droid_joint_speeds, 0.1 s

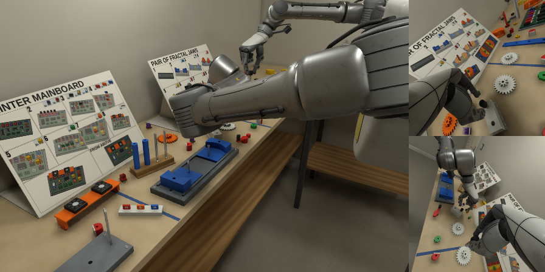R joints 35 87 -31 106 110 -60 -33, 579 -447 214, 0 0 -100, 57 82 0, 5, tips 16 36 134, 17 64 136, 7 49 67, -11 47 60. L joints 69 4 -75 78 36 -65 58, 631 -239 80, 0 0 -100, -82 57 0, 16, tips 15 -28 134, 17 -74 136, 6 -47 80, -11 -44 71. Torso joints 732. Base. Camera 99 677 533, 47 -76 -45, -85 -53 0

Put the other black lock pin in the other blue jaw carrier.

[0.00, 0.00, 0.00, 0.00, 0.00, 0.00, 0.00, 1.00, 0.000, 0.000, 0.000, 0.000, 0.000, 0.000, 0.000, 0.000, 0.000, 0.000, 0.000, 0.000, -0.06, -0.02, -0.04, -0.07, -0.06, 0.07, -0.01, 0.85, 0.002, -0.011, 0.010, 0.000, 0.019, 0.005, 0.000, 0.000, 0.000, 0.000, 0.000, 0.000, 0.000, 0.000, 0.000, 0.00]
